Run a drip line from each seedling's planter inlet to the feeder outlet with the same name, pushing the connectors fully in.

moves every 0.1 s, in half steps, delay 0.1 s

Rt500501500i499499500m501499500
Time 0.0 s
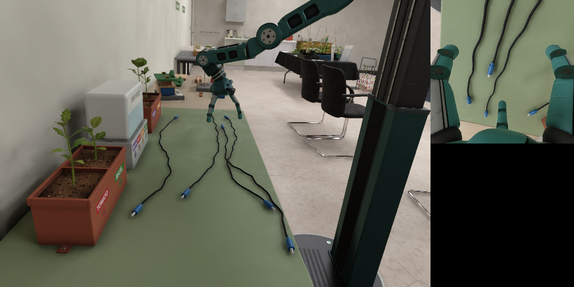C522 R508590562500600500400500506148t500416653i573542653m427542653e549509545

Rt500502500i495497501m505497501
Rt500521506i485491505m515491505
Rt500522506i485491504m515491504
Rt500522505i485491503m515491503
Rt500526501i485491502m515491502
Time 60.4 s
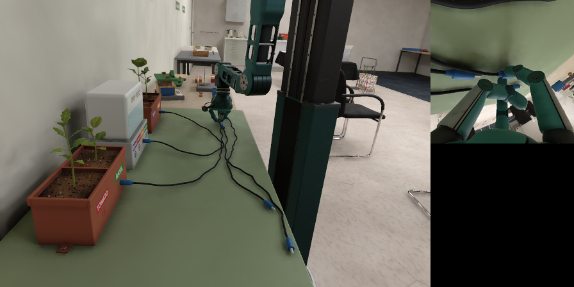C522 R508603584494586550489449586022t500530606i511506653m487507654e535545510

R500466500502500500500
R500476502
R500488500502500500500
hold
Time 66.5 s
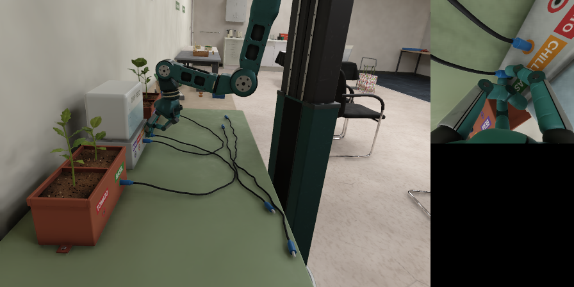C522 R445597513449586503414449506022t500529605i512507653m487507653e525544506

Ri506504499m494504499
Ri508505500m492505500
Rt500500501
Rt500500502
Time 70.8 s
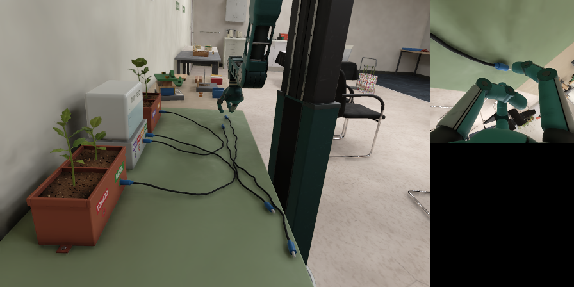C522 R518600604485587548473450582040t500529606i524514653m476514653e534542526

R498528500
R500516500
R500508500
hold
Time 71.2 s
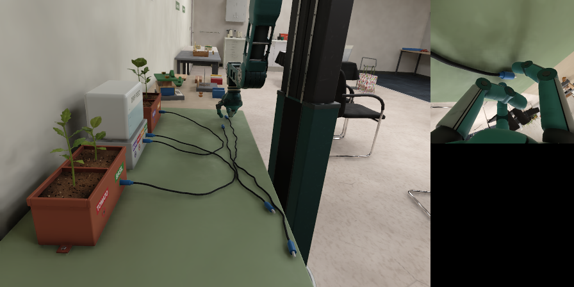C522 R518605604486587548476450583040t500529606i524514653m476514653e534542526

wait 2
Ri494496501m506496501
hold
Ri494496501m506496501
Ri492495499m508496499
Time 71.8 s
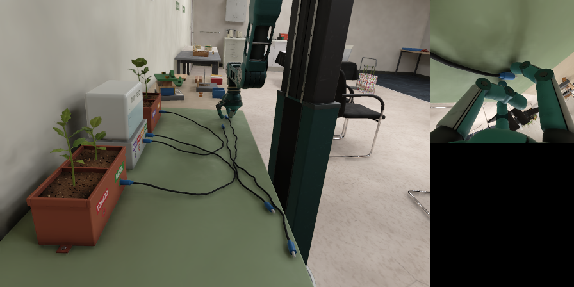C522 R518606604486587548476450583034t500529606i520512654m480512654e534542526

Ri492495499m508495499
Ri492495499
Ri491495498
R502502500i490494496m505497498
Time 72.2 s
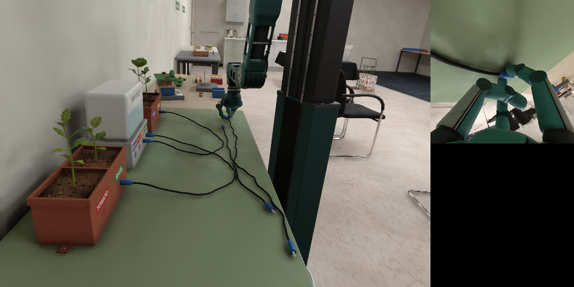C522 R518605604486586548476450583024t500529606i514508654m487508653e534542526

Ri488493494m507496497
Ri487493493m509495496
Rm511493494
Rm513493493
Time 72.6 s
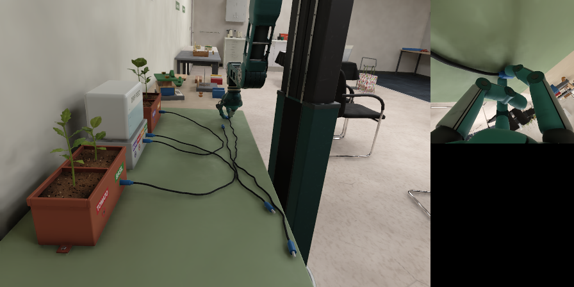C522 R518605604486586548476450583022t500529606i512507654m487507654e534542526

Ri488493493m513492492
R500494500500500500500
R498484500m513492492
R498470500
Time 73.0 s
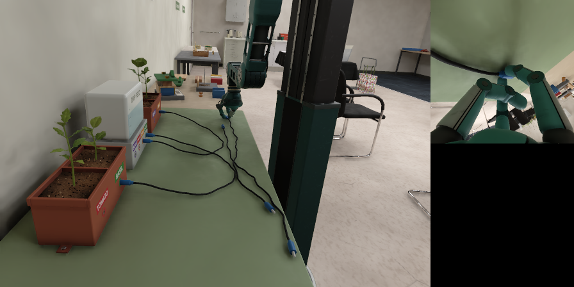C522 R518605604486587548476450583021t500529606i512507654m488507653e534542526

R500460500
R500466500
R500476500
R500488500
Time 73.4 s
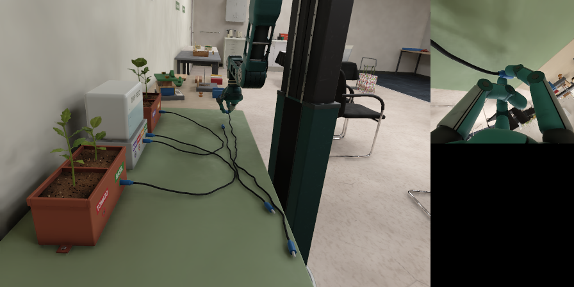C522 R518598604486586548476450583021t500529606i513507654m489507653e534542526

hold
hold
R492496494502494500500
R481492483504486500500
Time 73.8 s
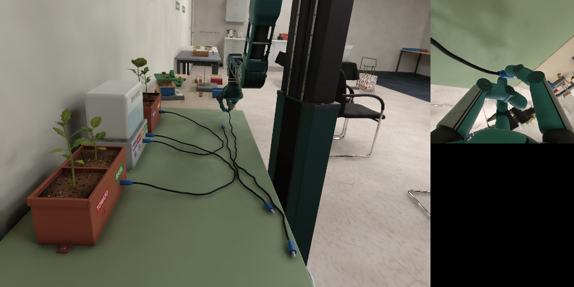C522 R518596604486586548476450583021t500529606i513507654m489507653e534542526

R465488467506476502500
R451482456508464502500
R436478444508454502500
R426478435508448504500
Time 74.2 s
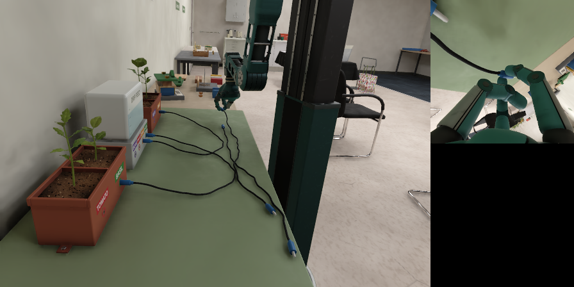C522 R510593598477584549462446575021t500529606i513507654m489507653e534544520

R420484431506442504500
R418490431504442504500
R414498433500442502500
R412504433498442498500
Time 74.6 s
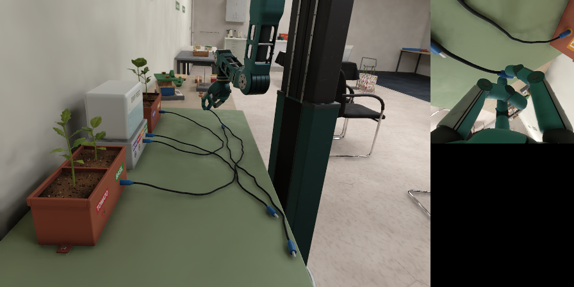C522 R493589583456581538437442551021t500529606i513507654m489507653e534545511

R412508433496442494500
R410512431494442492500
R410516433494442492500
R412518437496446490500
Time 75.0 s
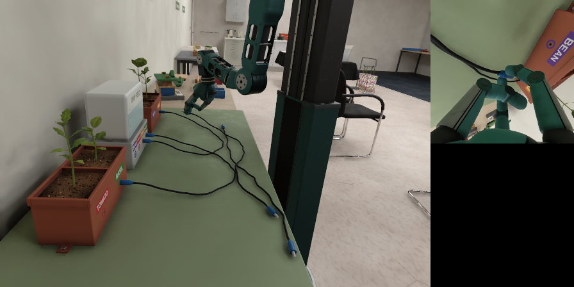C522 R473591567448584515418446520021t500529606i513507654m489507653e531544513

R422522447498460492500
R433524460498476496500
R453522474498488498500
R472516485
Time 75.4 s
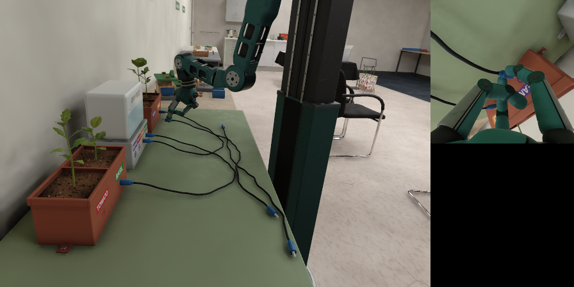C522 R456596555451587497413451495021t500529606i513507654m489507653e521543517

R488508494
hold
hold
hold
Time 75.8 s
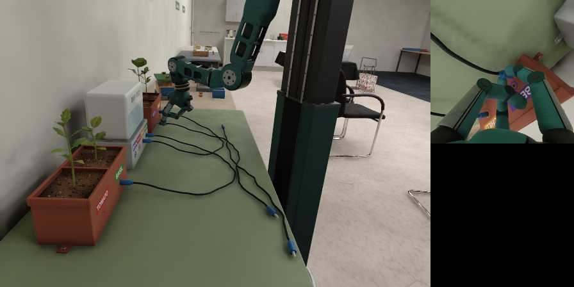C522 R452599553452588496413452493021t500529606i513507654m489507653e519542517

R498498506
R496498514
R491496520
R491494522
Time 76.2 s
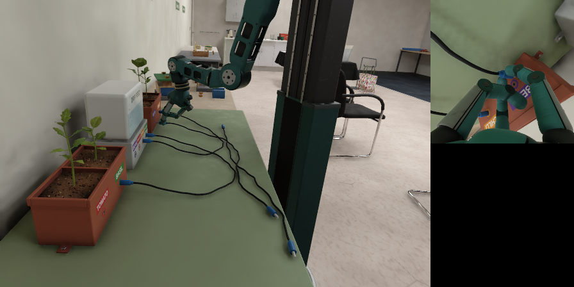C522 R451598554452587496413452493021t500529606i513507654m489507653e518542518

R493494520
R493496516
R492498508
R490498502
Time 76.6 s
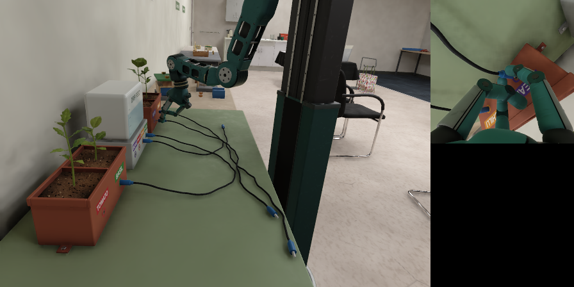C522 R450597559452587496413452494021t500529606i513507654m489507653e515540521

R490500500
R490500500
R490500500
R488500500
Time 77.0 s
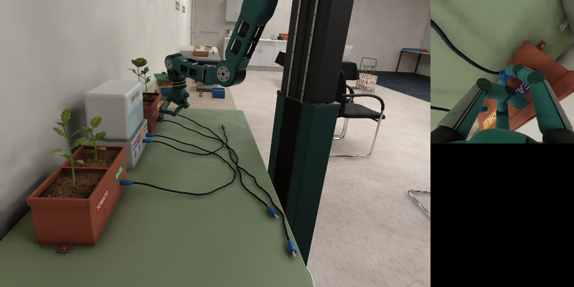C522 R448597559452588496413452494021t500529606i513507654m489506652e514540522

R486500500
R486500500
hold
hold
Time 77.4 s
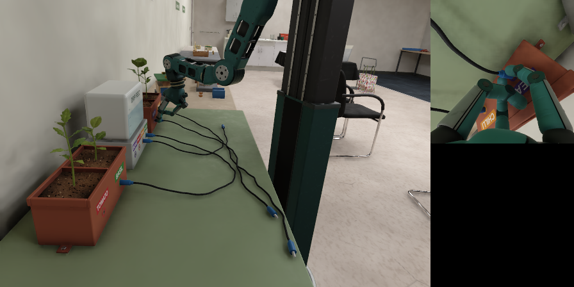C522 R446597559452588496413452494021t500529606i513507654m489506652e512539522

R486500502
R480500501
R476500499
R476500499
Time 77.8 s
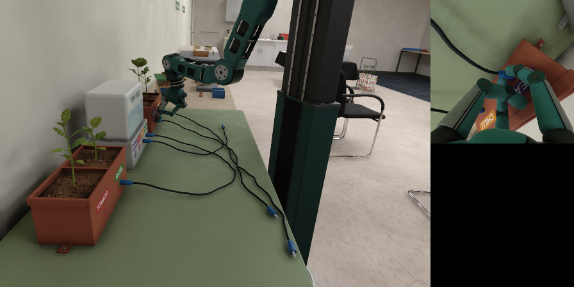C522 R445597559452588496412452494021t500529606i513507654m489506652e511539523

Ri497498499m500500501
R480500499t500500497i496498497
Ri494497497m501500502
R486502500i492496496m502499501
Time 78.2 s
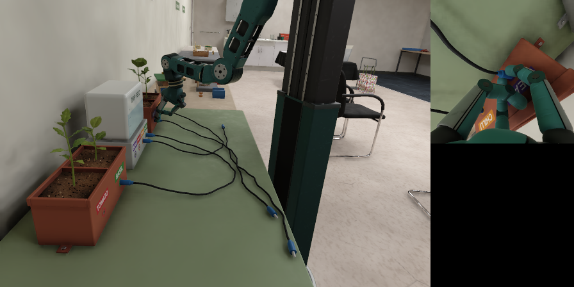C522 R444597559452588496413452494022t500529605i513507653m488507653e510538523

Ri492495496m504498500
R494502500i491495496m505497499
R498502500
R502502500
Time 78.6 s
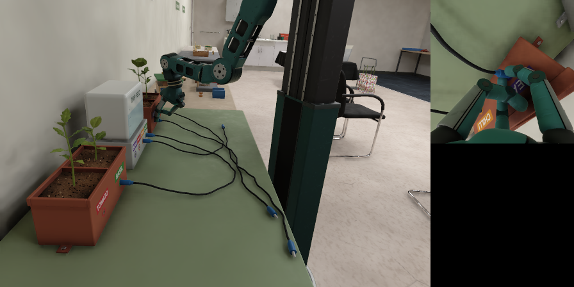C522 R444597559452588496413452494021t500529603i512507653m488507654e510538523

R504502500
hold
R502502500500500500500
hold
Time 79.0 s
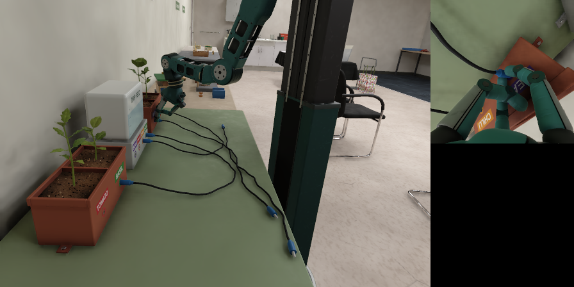C522 R444597559452587496413451493021t500529603i512507653m488507655e511539523

hold
Ri506504499m494504499
hold
Ri506504499m494504499
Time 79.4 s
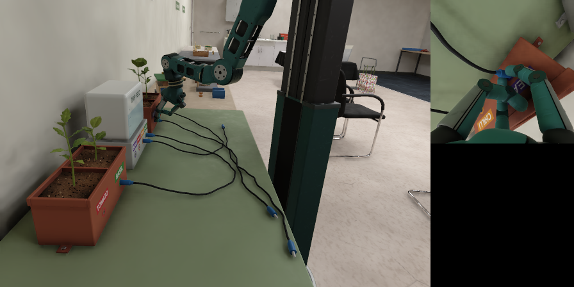C522 R444597559452587496413451493024t500529603i514508652m486508654e511539522

R500500500t500500501i508504500m493504500
Rt500500502i507504501m493504500
Rt500500502
Rt500500502i502501500m498501499
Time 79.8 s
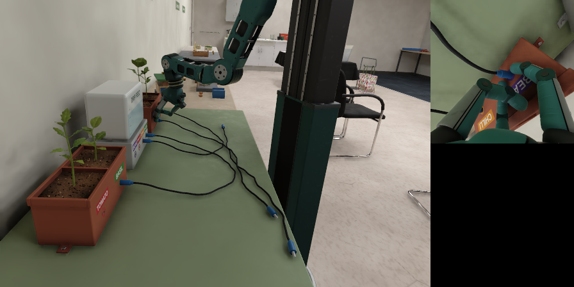C522 R444597559452587496413451493037t500529604i522513653m478513654e511539522

Rm498501499
Rt500500501m498501499
Rm497502499
Rm497502500
Rm497502501
R500498500m498501502
R508492500m499501502
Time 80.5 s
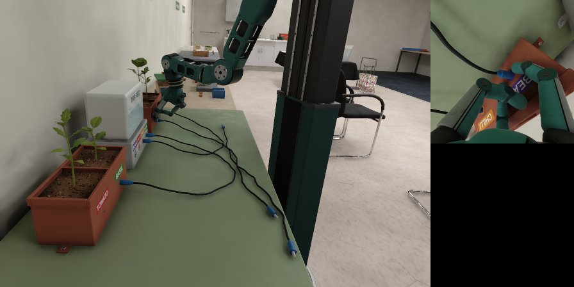C522 R445597559452587496413451494039t500529606i523513652m476514652e511539522

R518484499500498500500m501499502
R535478483500492502500m502499500
R549476462500482504500
R556486434498470504500
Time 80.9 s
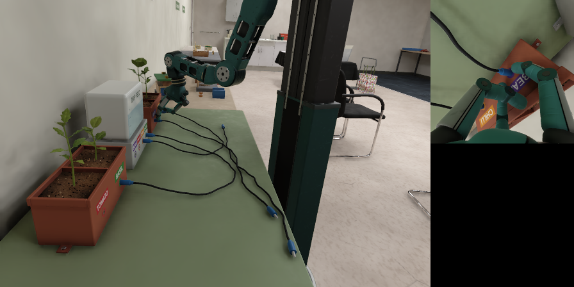C522 R448594557451587495413451491040t500529606i523513652m475514654e515540520

R557496410496458504500m500500499
R555500398496452504500
R556500394496452504500
R556502396494452502500
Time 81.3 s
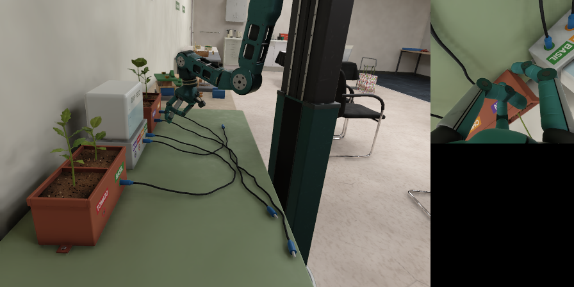C522 R461592539452585479421448468039t500529606i523513652m476514653e529544510

R556502396494452500500
R554500396496452500500
R554500394496452498500
R554500394494454496500
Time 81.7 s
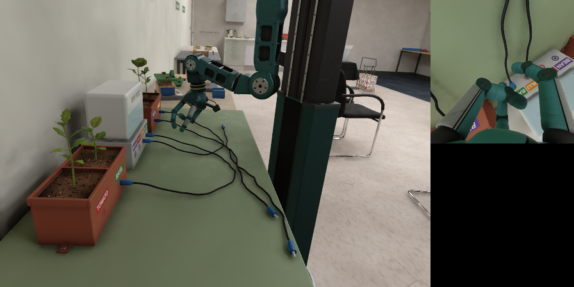C522 R473592515463584461437446444039t500529606i523513652m476514653e544545502

R552500396494454496500
R552500396496454498500
R554500396496454498500
R554500396496454498500
